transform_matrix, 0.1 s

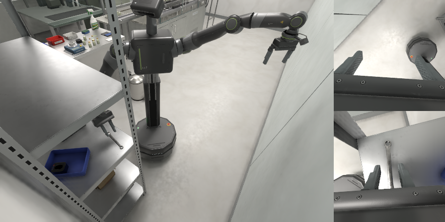R 556 -309 1028, 40 29 -87, 59 -81 0, 36. L 471 642 1378, 0 0 -100, 0 -100 0, 110. Camera 1185 -112 1810, -69 15 -71, 18 98 3
right matrix: 0.703 0.586 0.403 0.556 0.507 -0.810 0.295 -0.309 0.499 -0.003 -0.867 1.028; gripper: 0.036
left matrix: 1.000 0.000 -0.003 0.471 0.000 -1.000 -0.001 0.642 -0.003 0.001 -1.000 1.378; gripper: 0.110

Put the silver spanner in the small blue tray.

right matrix: 0.703 0.586 0.404 0.557 0.506 -0.810 0.295 -0.308 0.500 -0.003 -0.866 1.008
left matrix: 1.000 -0.001 -0.002 0.471 -0.001 -1.000 0.000 0.642 -0.002 0.000 -1.000 1.378
